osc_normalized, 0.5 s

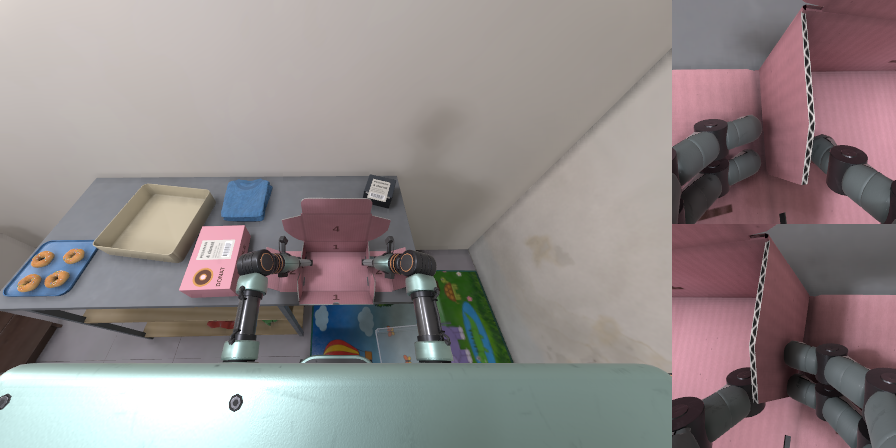R 468 -109 36, 43 39 -82, 18 -92 -35, 0, tips 0 -9 146, 12 7 145, -12 8 147. L 467 124 32, 42 -39 -82, -18 -92 35, 27, tips 0 23 146, 12 -21 146, -12 -21 146. Base. Head 0 55. Camera 121 13 761, 58 -1 -82, 0 -100 1

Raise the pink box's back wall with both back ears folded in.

[0.000, 0.000, 0.000, 0.000, 0.000, 0.000, 1.00, 0.000, 0.000, 0.000, 0.000, 0.008, 0.004, 0.000, 0.000, 0.000, -0.262, -0.052, 0.565, -0.456, 0.023, -0.050, 0.67, 0.000, -0.032, 0.002, 0.000, 0.033, 0.006, 0.000, 0.023, 0.007, 0.000, 0.000, 0.000, 0.000, 0.000]
